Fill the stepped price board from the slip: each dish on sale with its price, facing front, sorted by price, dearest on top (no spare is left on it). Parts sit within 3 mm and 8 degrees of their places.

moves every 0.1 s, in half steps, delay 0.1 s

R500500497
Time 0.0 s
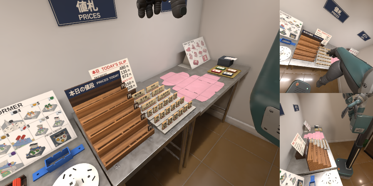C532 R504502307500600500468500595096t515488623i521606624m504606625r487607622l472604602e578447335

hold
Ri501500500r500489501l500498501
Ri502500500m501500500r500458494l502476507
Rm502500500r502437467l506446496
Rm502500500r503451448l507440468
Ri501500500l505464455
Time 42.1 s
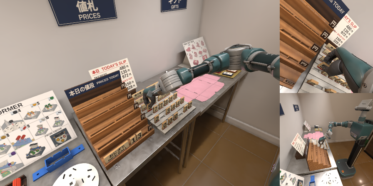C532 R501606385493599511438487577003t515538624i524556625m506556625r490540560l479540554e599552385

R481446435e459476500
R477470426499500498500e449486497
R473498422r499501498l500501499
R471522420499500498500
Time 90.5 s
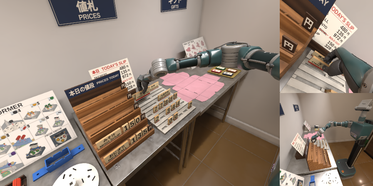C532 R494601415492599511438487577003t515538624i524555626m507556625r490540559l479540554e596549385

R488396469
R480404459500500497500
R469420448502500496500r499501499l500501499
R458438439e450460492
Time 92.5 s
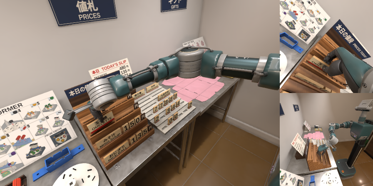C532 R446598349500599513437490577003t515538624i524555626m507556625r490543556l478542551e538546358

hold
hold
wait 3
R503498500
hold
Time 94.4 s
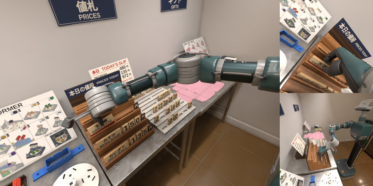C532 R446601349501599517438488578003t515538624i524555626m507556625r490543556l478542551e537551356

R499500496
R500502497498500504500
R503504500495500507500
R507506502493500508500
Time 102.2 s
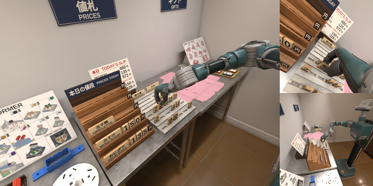C532 R512606386493599510438488577003t515537624i524554625m507555625r490541558l479540553e608552385

R407452455e397480503
R407462452500500500500e395484495
R406472450r500502499l500501499e393492486
R404482451e396494479
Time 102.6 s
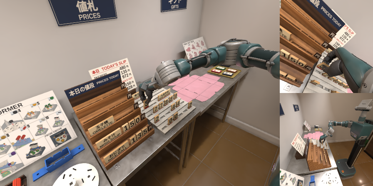C532 R492596376494599509438489577003t515537624i524554625m507555625r490542556l478541552e585549384

R404494451500500500500
R411502456
R420512462498500501500
R435514470
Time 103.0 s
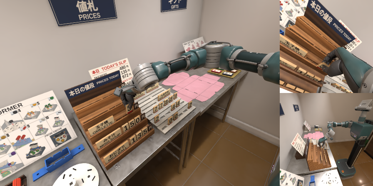C532 R472596367494599509438490577003t515537624i524554625m507555625r490543556l478542551e564550377

R454514481e454504475
R473510489
R489504493
hold
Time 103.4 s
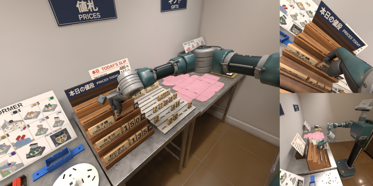C532 R463599363494599508438490578003t515537624i524554625m507555625r490543556l478542551e558550374

hold
Rt503517494
R499502498502502499500
R499502498503504495500
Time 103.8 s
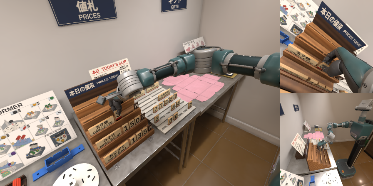C532 R463599363494599508438490578003t515537624i524554625m507555625r490543556l478542551e558550374

R499504498503504495500
R497504497503504495500
R500506497
R500506497
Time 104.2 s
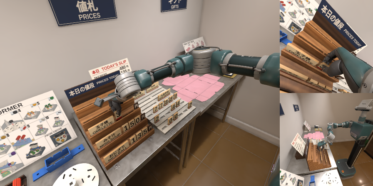C532 R462600363498599511440490579003t515537624i524554625m507555625r490543556l478542551e555550372

R502510499
R500510497
R500508497
R500508497
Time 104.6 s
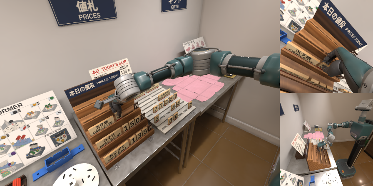C532 R463602364498599511440490579003t515537624i524554625m507555625r490543556l478542551e555551372

R499510498
R499510498
R500500497
hold
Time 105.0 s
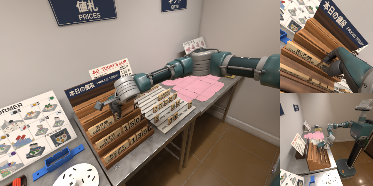C532 R463602364498599511440490579003t515537624i524554625m507555625r490543556l478542551e555552372

hold
hold
hold
hold
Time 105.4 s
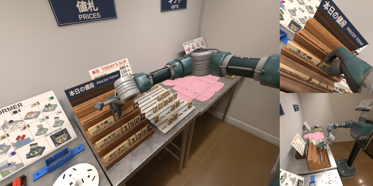C532 R462603364498599511440490579003t515537624i524554625m507555625r490543556l478542551e555552372

Rt503515495i498493497
Rt501507498i499497499m499497499
Rt500499500i500501500m500501500
hold
Rt500498500i500501500m500501500
Rt500498500i500502500m500502500
Rt500497500i500503500m500504500
Ri500504500m500504500r500499501l500500501
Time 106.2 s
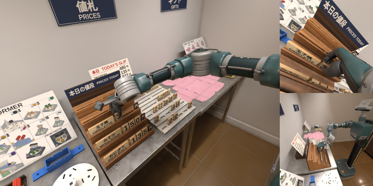C532 R463603364498599511440490579010t515533624i524557625m507558625r490543556l478542551e555552372

R500498497t500499500i500504500m500503500r500498504l500498504
Rl500499503
Rt500501500
R499488498m500501500r500500502l501500502
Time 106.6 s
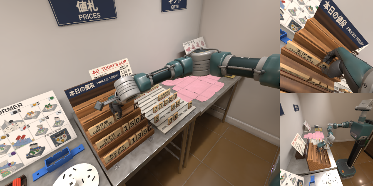C532 R463603364498599511440490579014t515532624i524561625m507560625r490541559l478541554e555552372

R499472498m500502500
R506462501m500501500r500500502
R518464506t500499500i500501500m500501500r500500502l500500502
R538472513501500502500t500496500i500504500m500503500r500500502
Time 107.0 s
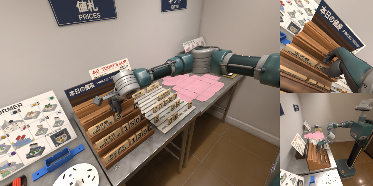C532 R464596365498599511440490579014t515532624i524562625m507562625r490541562l478541556e557549373

R560482513500500503500r500500502l500500502
R580496513500498503500r500500502e573496536
R593512513500498503500r500500502e586502536
R598526516500498503500l500499501e596512533
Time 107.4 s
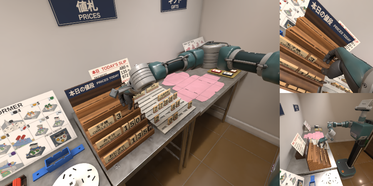C532 R480595368495599511440488579021t515529624i524565625m507565625r490541565l478541558e572548381

R599540518r500499501
R592552521498498501500r500499501l501499501
R583560523500498503500
R570568523
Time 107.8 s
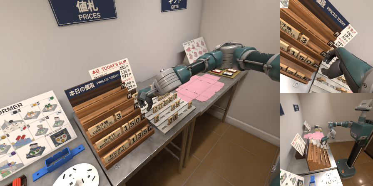C532 R500606373493599511439487578021t515529624i524565625m507565625r490540566l479539559e594554385

R556568522e566524498
R537556517e544516498
R522540511500500500500e529512497
R511524504
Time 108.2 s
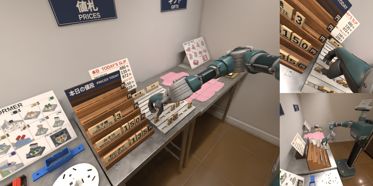C532 R509618377493599511438487578021t515529624i524565625m507565625r490540566l479539559e604559384

hold
hold
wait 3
R497498497
hold
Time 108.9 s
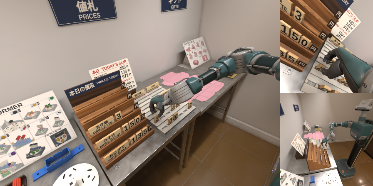C532 R510619378493599511438487578021t515529624i524565625m507565625r490540566l479539559e605559384

hold
R500510497
R500522497
R500526497
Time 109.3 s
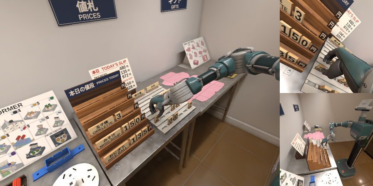C532 R510621378493599511438487578021t515529624i524565625m507565625r490540566l479539559e604560384

R500522497500498500500t500503500i499497500m499497500
R500512497t500502500i499499500m499499500
R499504498t501508498i499496499m500496499r500500499l500500499
Rt500501500i500499500m501500500r500500501l500500501
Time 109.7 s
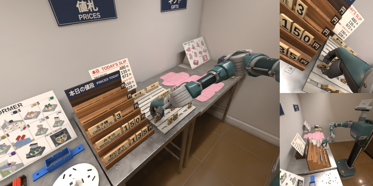C532 R510625378493599511438487577017t515531624i523564625m506563625r490540566l479539559e605562383

Rt500505499i500497499m500497499r500500499l500500499
Rt499498501i501500501m500499501r500500501l500500501
Rt500502501i500496501m500496501
Rt500502501m500496501
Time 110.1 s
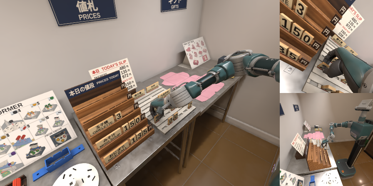C532 R510625378493599511438487577012t515534624i524561626m507560626r490540566l479539560e604562383

Rt500504500i500493499m500494499
Rt500505500i500493500m500494500
Rt500501500i500494500m500499500
Rt501507497i499498498m499498498r500500499l500500499
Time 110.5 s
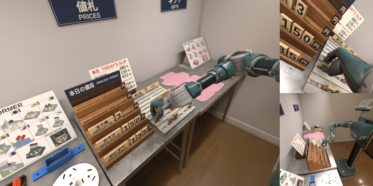C532 R510625378493599511438487577005t515535625i524556627m507555626r490540567l478539560e604562383

Rt501514495i498496497m499495497r500500497l501500497
R500496497t502519493i498494497m499492496
R501476494i498492497r500500497l501501497
R498452494i499491496r500500497
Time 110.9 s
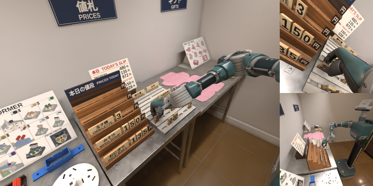C532 R510624377493599511438487577003t515538624i523556626m506556625r490540564l479539557e605561384

R490432485t502516494r500500497l500500498e488466507
R480418475r500500497l500500498e473456509
R463412471
R452416469499500498500i498492497r500501497l500501498
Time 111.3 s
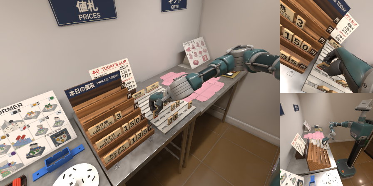C532 R507608374492599511438487577003t515538624i524555625m506556625r490540560l479540554e599553385

R437430473
R424448479499500498500r500501498l500501498
R412470486e413484485
R404490490499500498500m500491496r499501498l500501498e415490481
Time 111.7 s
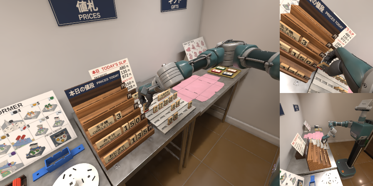C532 R492595369494599509438489577003t515538624i524555625m506556625r490541558l478541552e582549384

R408508495
R418518497
R439518498m499492496r500502500
R460514499
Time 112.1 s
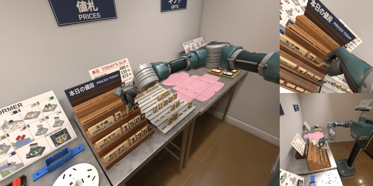C532 R473597369495600508438490578003t515538624i524555625m507556625r490542556l478542551e567550378

R482508499
hold
hold
hold
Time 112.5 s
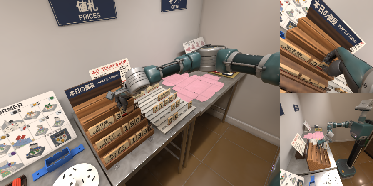C532 R469598369494599509438490578003t515538624i524555625m506556625r490543556l478542551e565551377

hold
R500502497
R502506496504498499500
R502508496
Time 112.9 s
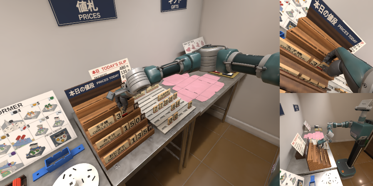C532 R470599369494599510437489577003t515538624i524555625m506556625r490543556l478542551e565551377

R502510496
R500510497502500499500
R500510497
R500510497
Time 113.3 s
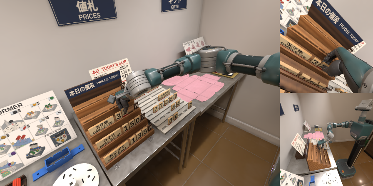C532 R470601369495599511437488577003t515538624i524555625m506556625r490543556l478542551e565552377

R500508497
R500508497
R500510497
R500500497
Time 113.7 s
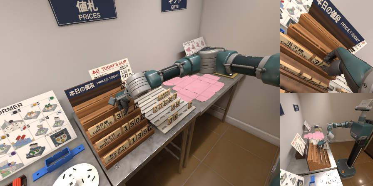C532 R470603369495599511437488577003t515538624i524556625m506556625r490543556l478542551e565553377

hold
R499500498
hold
hold
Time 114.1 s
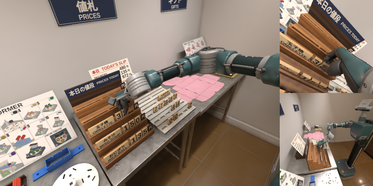C532 R470602369495599511437489577003t515538624i524556625m506556625r490543556l478542551e565553377

hold
Rt502515495
Rt501507498i499496499m500496499
Rt500500499i500501500m500501500
Rt500499500
Rt500499500i500502500m500502500
Rt500498500i500502500m500502500
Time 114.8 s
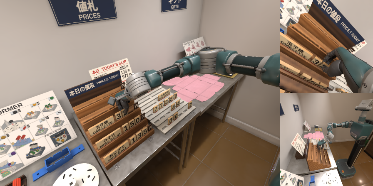C532 R470603369495599511437489577007t515535624i524558625m506558625r490543556l478542551e565553377

Rt500497500i500503500m500503500
Rm500503500
Ri500502500r500500503l500499501
R500488497r500498506l501498505
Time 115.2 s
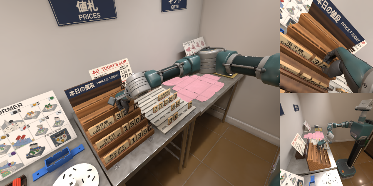C532 R470603369495599511437489577013t515533624i524560625m506561625r490543557l478542551e565553377

R499472496r500496505l500498504
R510462502r500498505l501499506
R526464513t500499500r500499503
R550470527t500496500i499504500m500504500l501500504
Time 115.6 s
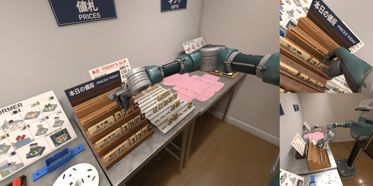C532 R472596370495599511437488577014t515533624i524561625m507561626r490540564l479539558e568550379

R570480533t500496500r500500502e574490528
R585496542500500503500e592494528
R590512551e601500524
R589526556
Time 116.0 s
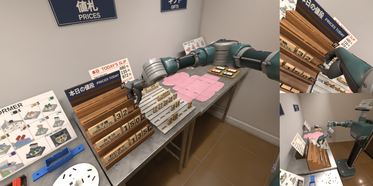C532 R490595380493599511437487577021t515529624i523565625m507565626r490540566l479539560e587549384

R583534559
R579540560500502500500
R579544560e594512496
R579546560e591508491
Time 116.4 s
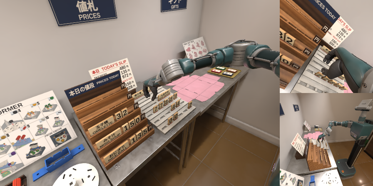C532 R508603393494599511438487577021t515529624i523565625m507565626r490540566l479539560e608552385

R577548561500500503500e588510485
R571548556e577506484
R564544551
R550534539
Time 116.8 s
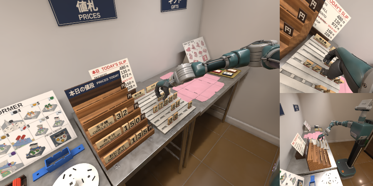C532 R524614406492599511438487577021t515529624i523565625m507565626r490540566l479539560e625553382

R534522526
R517510515
R507504505
hold
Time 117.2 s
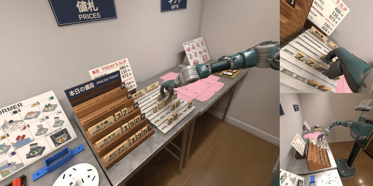C532 R529617411492599511438487577021t515529624i523565625m507565626r490540566l479539560e629554380

hold
R499500496
R499510496
R499520496
R500522497499502498500
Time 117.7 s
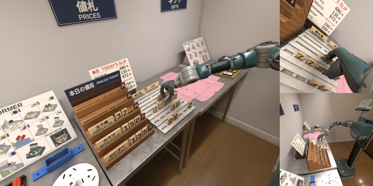C532 R529619410492599511438487577021t515529624i523565625m507565626r490540566l479539560e629555380

R500520497t500502500i500497500m500497500
R500514497i500499500m500498500
Rt501508498i500496499m500496498r500500499l500500498
Rt500503500i500498500m500498500r500500501l500499500
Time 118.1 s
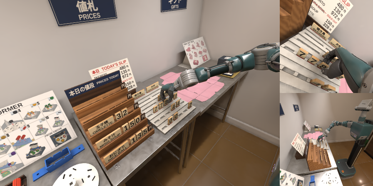C532 R529623410493599510438488578016t515532624i523563625m507562625r490540566l479540559e628556380

Rt500503499i500498499m500498499r500500499l500500499
Rt499497501i500500501m500499500r500500501l500500501
Rt500501501i500497501m500496501
Rm500497501
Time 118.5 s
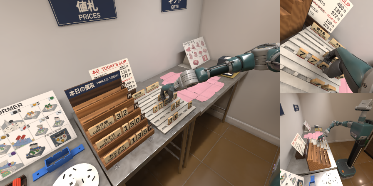C532 R529623410493599510438488578012t515533624i523561626m507560625r490540566l479539560e628556380

Rt500504500i500494499m500495500
Rt500505500i500493500m500494500
Ri500494500
Rt500504499i500498499m500499499
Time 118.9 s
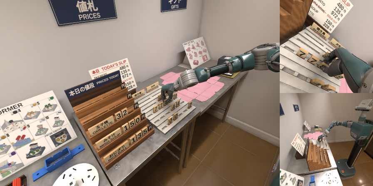C532 R529622410493599510438488578005t515535625i524555627m507555626r490540566l479539560e628556380

Rt501511496i499496497m499497497r500500497l500500498
Rt502517493i498494496m499494495l501500497
R500496497t502517494i498493497m499492496r500500497
R500476497i498491497m499491496r500500497l501501497
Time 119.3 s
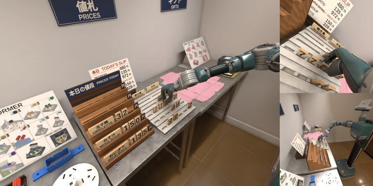C532 R529622410493599510438488578003t515537624i523556625m506555625r490540563l479539557e628556380

R499452498r500500497
R499430496r500500497l500500498
R497416490r500500497l500500498e511466501
R485412471e497466505
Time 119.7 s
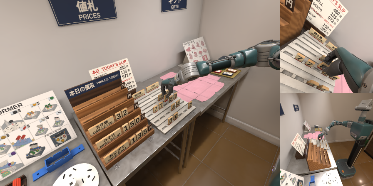C532 R529609410493599510438488578003t515537624i523555626m505555625r490540560l479540554e630551380

R468416454r500501497l500501498e478472510
R450430438e459480516
R439444428e437486517
R430460423m500493497r500501499l500501499e419490517
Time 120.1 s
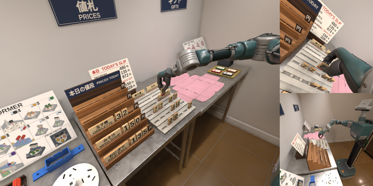C532 R519593398493599510438488578003t515537624i523555626m505555625r490541557l479541552e620546384

R424470422499498498500e406492514
R420482423e397494509
R417490426499500498500m500492496r499501499l500500499e392494503
R414498428
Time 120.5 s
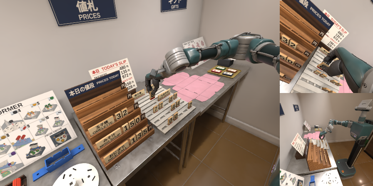C532 R501589382494599509438489578003t515537624i523555626m506555625r490542556l478542551e598544386

R413506434
R420518449
R430524467500500500500
R447530489
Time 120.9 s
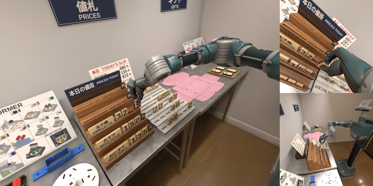C532 R484592371494599509438490578003t515537624i523555625m507555625r490542556l478542551e578547383

R461530506e471512490
R473526517e485508494
R481520518
R490512510
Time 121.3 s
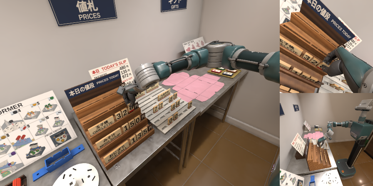C532 R477598374494599509438490578003t515537624i523555625m507555625r490542556l478542551e573549381

hold
hold
hold
R500500497
R499502498
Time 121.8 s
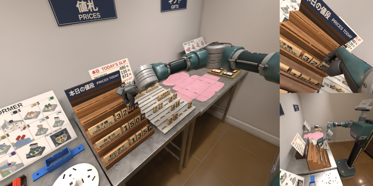C532 R477599375494599509438489578003t515537624i523555625m507555625r490542556l478542551e573550381

R499506498500498500500
R500508497
R500510497
R500510497
